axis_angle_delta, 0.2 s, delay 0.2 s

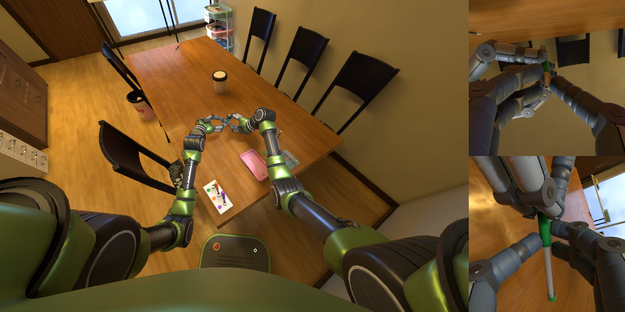R 731 92 122, 55 79 -29, 45 1 89, 5, tips 0 -12 145, 12 10 147, -12 9 146. L 707 124 139, 70 -62 -34, 70 67 24, 5, tips 0 11 146, 12 -12 147, -12 -11 146. Base. Camera 104 7 741, 54 5 -84, 9 -100 0

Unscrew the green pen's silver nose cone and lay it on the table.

right position: 0.0 0.0 0.0; gripper: 0.0; thumb: 0.0 1.5 -0.7; index: 0.0 -1.4 -0.6; middle: 0.0 -1.2 -0.5
left position: 0.0 0.0 0.0; gripper: 0.0; thumb: 0.0 -0.3 -0.1; index: 0.0 0.2 -0.1; middle: 0.0 0.2 -0.1
base: 0.0 0.0 0.0
